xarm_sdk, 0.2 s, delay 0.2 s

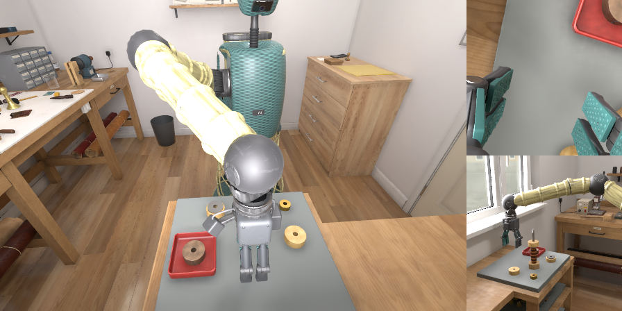R 942 -185 125, 1 0 -100, -100 6 -1, 73. Camera 1195 -246 549, -82 9 -56, 13 99 -2
arm.set_servo_cartesian([942.0, -185.4, 125.4, -179.6, 0.3, -93.7])
arm.set_gripper_position(553)

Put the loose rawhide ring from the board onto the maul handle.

arm.set_servo_cartesian([900.4, -100.0, 126.2, -179.4, 0.4, -92.3])
